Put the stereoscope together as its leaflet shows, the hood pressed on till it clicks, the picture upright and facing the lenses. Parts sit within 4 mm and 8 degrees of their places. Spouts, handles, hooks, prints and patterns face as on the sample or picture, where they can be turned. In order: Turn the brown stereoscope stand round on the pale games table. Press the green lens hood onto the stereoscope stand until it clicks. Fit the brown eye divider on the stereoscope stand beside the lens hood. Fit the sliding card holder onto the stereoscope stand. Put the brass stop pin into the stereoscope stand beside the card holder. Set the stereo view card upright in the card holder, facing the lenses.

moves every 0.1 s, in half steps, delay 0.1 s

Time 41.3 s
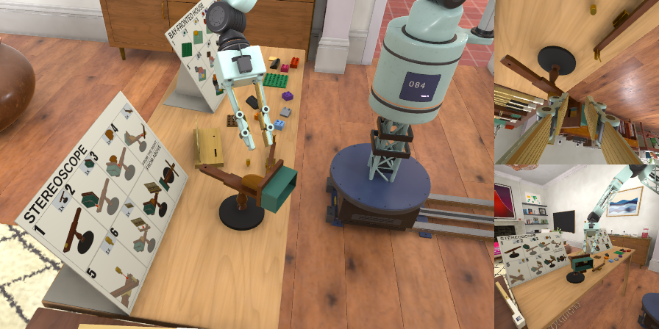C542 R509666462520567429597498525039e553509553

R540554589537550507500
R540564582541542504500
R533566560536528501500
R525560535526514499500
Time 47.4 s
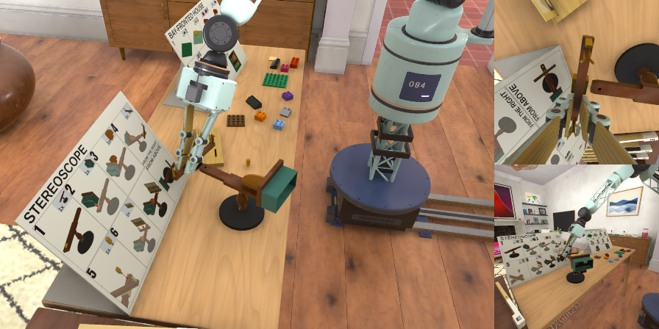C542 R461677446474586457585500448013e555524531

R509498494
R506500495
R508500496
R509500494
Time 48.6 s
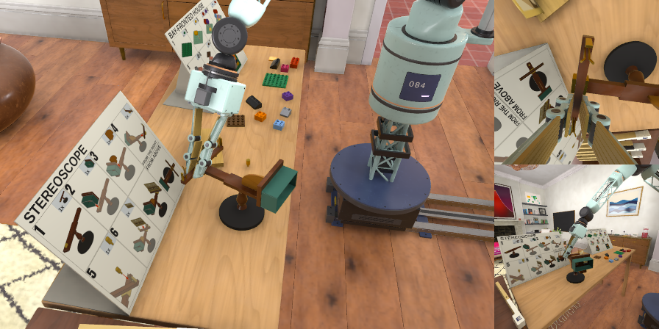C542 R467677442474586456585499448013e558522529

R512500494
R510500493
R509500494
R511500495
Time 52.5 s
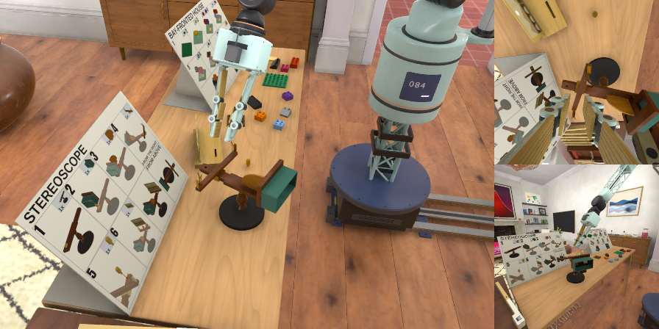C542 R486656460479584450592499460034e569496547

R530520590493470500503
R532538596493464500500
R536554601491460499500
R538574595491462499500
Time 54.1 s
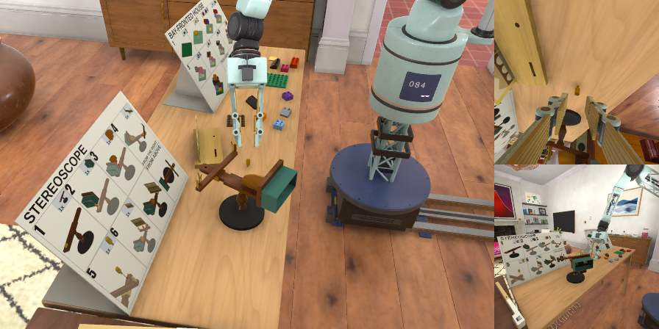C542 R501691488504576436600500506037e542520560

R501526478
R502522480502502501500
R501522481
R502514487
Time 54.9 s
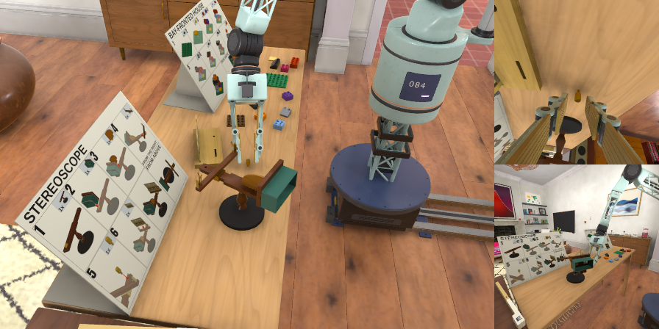C542 R501699482504577436600500506037e541525554

R500500500
hold
hold
hold
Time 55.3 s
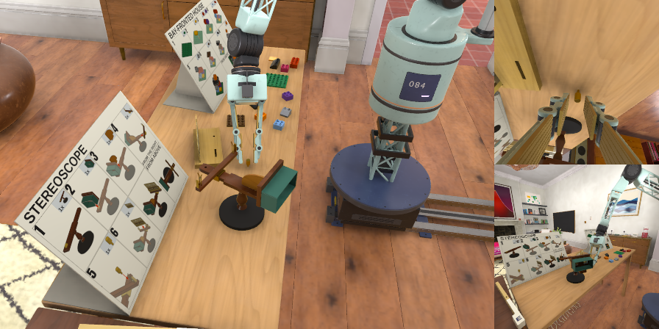C542 R501699482504577436600500506018e541525554

hold
hold
hold
hold
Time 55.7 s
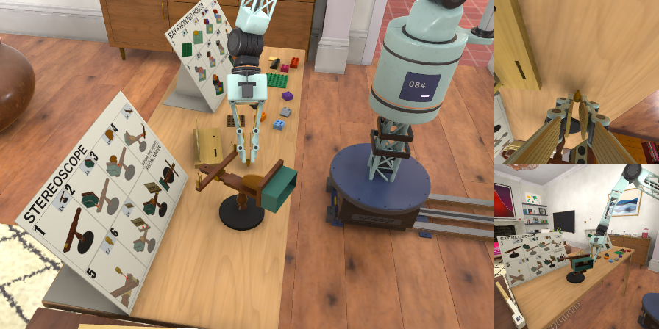C542 R501699482504577436600500506011e541525554

hold
R500480500
R497458500
R483436503
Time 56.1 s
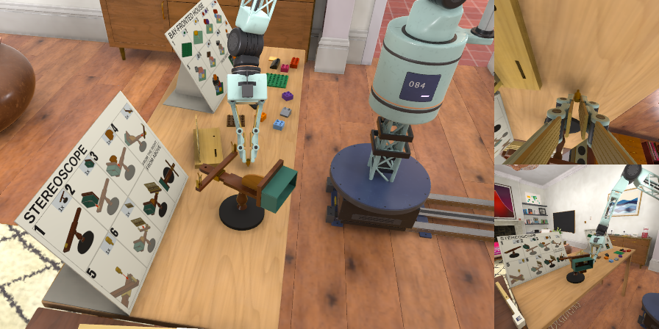C542 R501696482504577436600500506011e542522555

R462426502
R436418501500496500500
R413414495498494499500
R404418483498490499500
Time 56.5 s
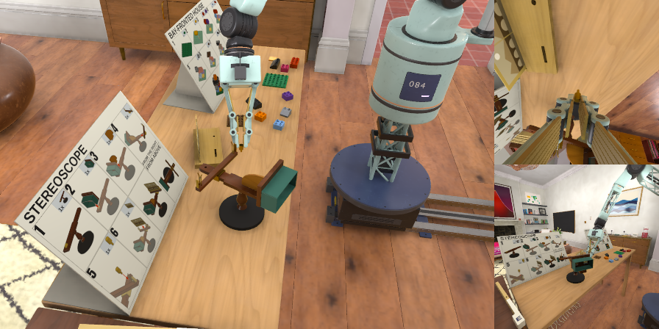C542 R493682482504577437600500507011e546515559

R404422466497486500500
R421432435498482503500
R444446406496480502500
R474470384495484504500
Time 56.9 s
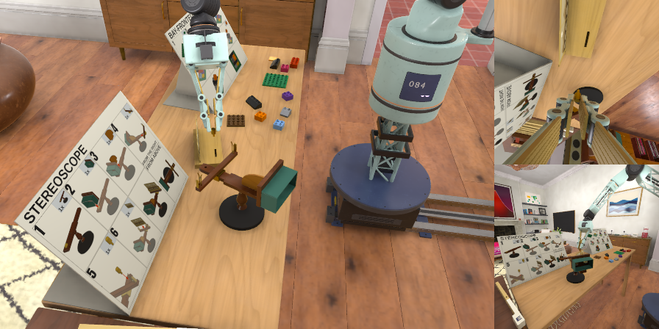C542 R473664473514578439598498520011e542521557

R496494382495490504500
R509518401493496503500
R510536434
R508536469
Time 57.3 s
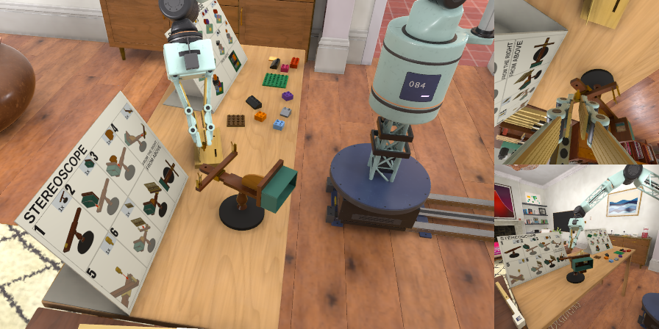C542 R471664451518578441596499528011e542531545

R505526489
R504512498
R501506498
hold
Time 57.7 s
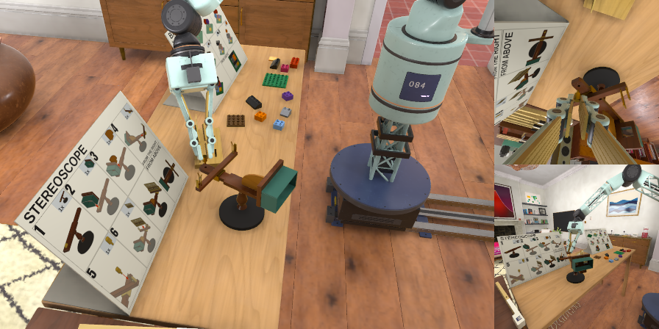C542 R472668449517577438596500527011e541532544

hold
hold
R502504501
R502510501499500502500
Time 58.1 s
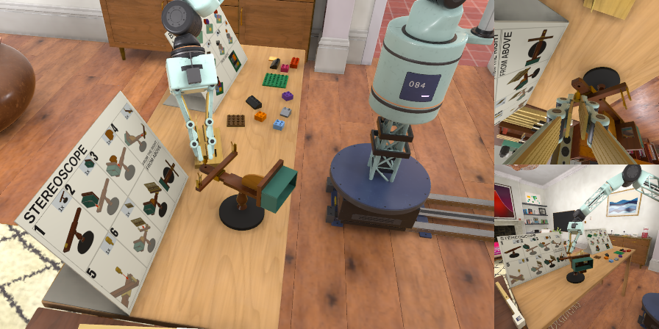C542 R472669449518577439596500527011e541533544

R502512501
R502510501
R499508502
R500508500
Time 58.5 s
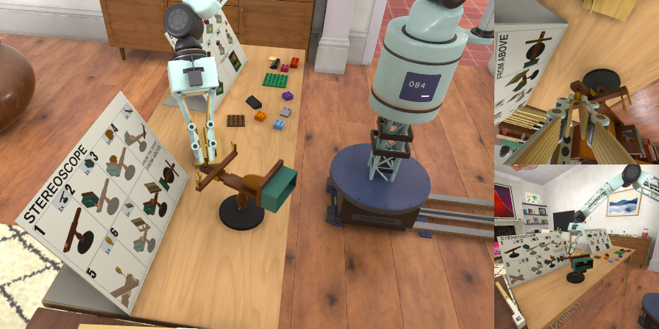C542 R472671449517577438596501527011e541533544

R500510500
R500512500
R500514500
R500514500
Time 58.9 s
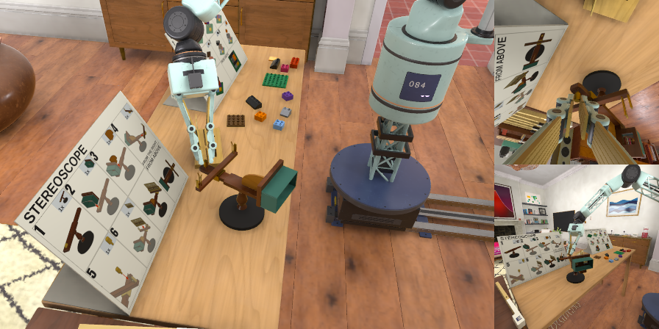C542 R472673449517577438596501527011e540534544

R500514500
R500514500
hold
hold
R500506500
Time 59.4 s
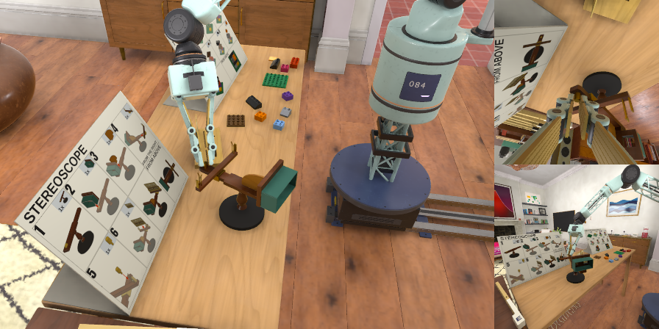C542 R472673449517576438596501527011e540535544

R501502498503500500511
hold
R500500500500500500500
hold
hold
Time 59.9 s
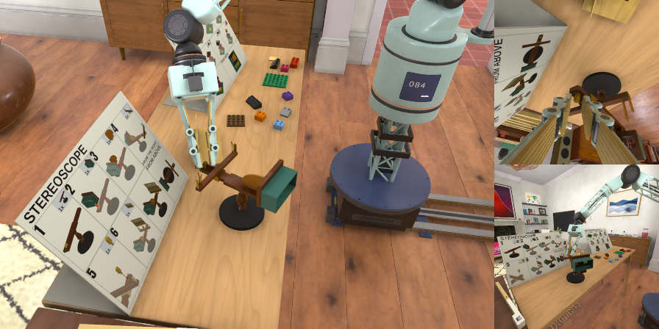C542 R472674449517577438596501527022e540535544

hold
R499480509
R495460524
R487448557
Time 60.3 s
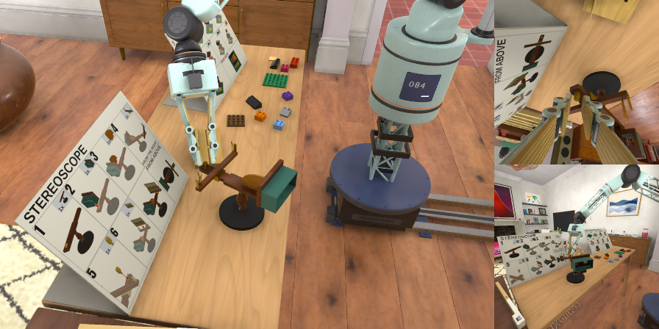C542 R472669451517577438596501527022e541532546

R480456587503500500503
R478468614506504499500
R477484626510508500506
R475502629514510500500
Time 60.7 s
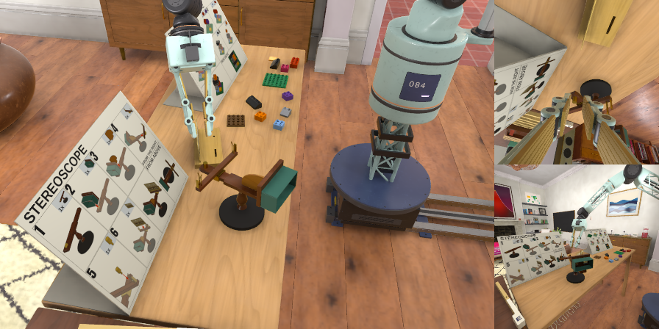C542 R467662474514579440597501523028e541522559

R475514629519512501503
R476526628519514501500
R479534620518512503500
R482546595513508502500
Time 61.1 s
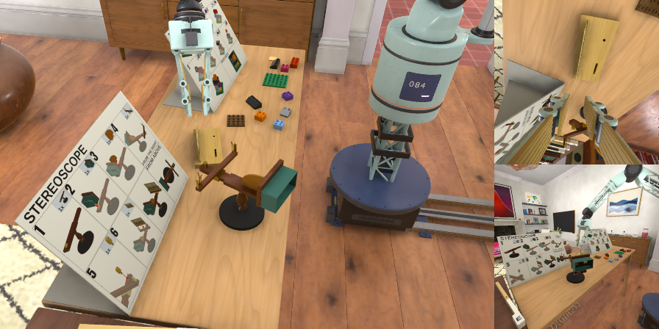C542 R462667500507585447599501514031e540517571

R487554564
R494548530506500499500
R498530506
R502512497
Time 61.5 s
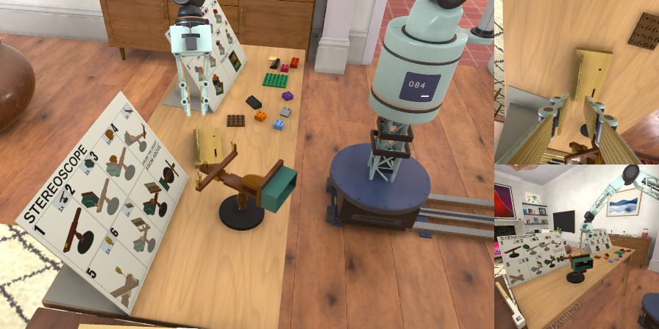C542 R460676509506586449599500513031e537521574

hold
hold
R500500500
R500504497
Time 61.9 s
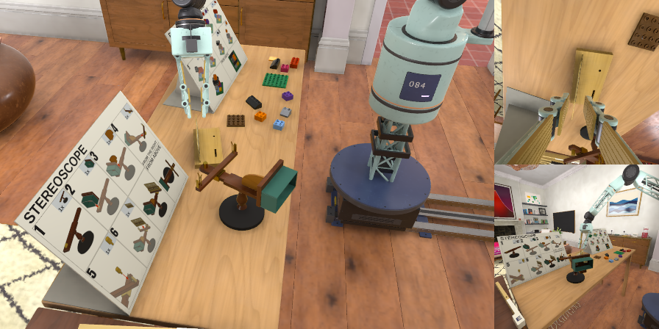C542 R460676508506586450599500512031e537521573

R501520488
R502538480
R502550472
R501546474
